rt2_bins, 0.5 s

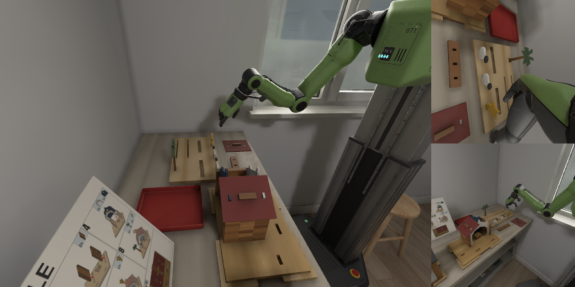R 524 -338 182, -15 -56 -81, 91 24 -34, 42, tips 15 7 124, 15 86 125, 6 44 75, -10 40 66. Base. Camera 893 415 536, -33 -80 -50, -93 36 4

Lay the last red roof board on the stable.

0 95 106 76 152 95 68 144 128 128 128 128 128 128 128 128 128 128 128 128 128 128 128
